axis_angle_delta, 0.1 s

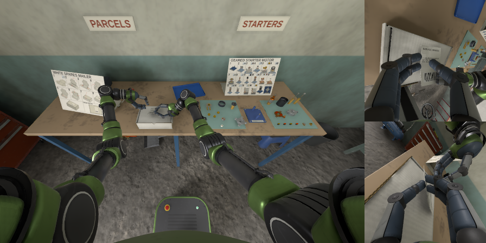R 655 172 977, 5 97 -24, 56 17 81, 0, tips 0 -6 145, 12 7 146, -12 8 146. L 710 257 987, 18 -55 -82, 19 -80 57, 15, tips 0 16 145, 12 -15 146, -12 -15 146. Base. Head 0 53. Camera 110 2 1589, 60 0 -80, 0 -100 0

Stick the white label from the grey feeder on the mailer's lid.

right position: -0.5 -0.3 -0.9; rotation: -0.51 0.80 0.31 5.4; gripper: 0.1; thumb: 0.0 0.4 -0.2; index: 0.0 -0.4 -0.2; middle: 0.0 -0.4 -0.2
left position: 1.2 -5.2 -1.1; rotation: 0.29 -0.55 0.78 0.1; gripper: 1.5; thumb: 0.0 0.0 0.0; index: 0.0 0.0 0.0; middle: 0.0 0.0 0.0
base: 0.0 0.0 0.0
